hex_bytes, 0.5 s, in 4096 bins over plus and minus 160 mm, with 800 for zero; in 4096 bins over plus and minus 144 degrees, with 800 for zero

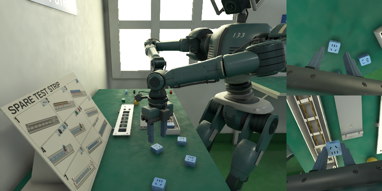R 77 335 986, 0 100 1, -100 0 0, 33. L 49 343 603, 0 100 0, 78 0 63, 50. Base. Camera 402, 0 30 96, 100 0 0

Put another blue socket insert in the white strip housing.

8A46188C5800800800FFF8008008008008008008C9800800800
